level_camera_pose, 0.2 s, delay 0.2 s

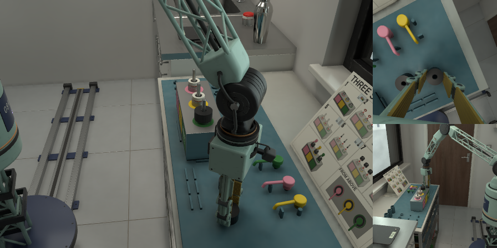R 110 674 573, 0 100 0, -45 0 -89, 55. Base. Camera 716, 0 58 81, 100 0 0
R528669393500600500455500411055 B500500500

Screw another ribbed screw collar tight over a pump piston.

R527655398500600500482500402045
